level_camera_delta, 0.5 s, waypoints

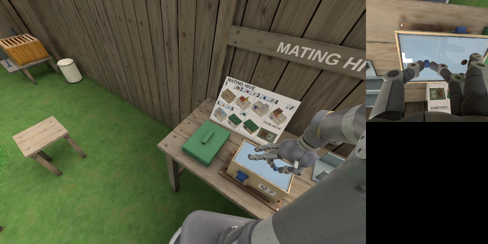R 404 603 301, -6 100 5, -79 -8 61, 10, tips 0 -18 175, 30 108 170, 0 15 177, -30 99 175. Base. Head 9 47. Camera 1566, 0 73 68, 100 0 0

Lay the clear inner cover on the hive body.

R500500500499500500514t500492500i500508494m500508501r500512492 E500499
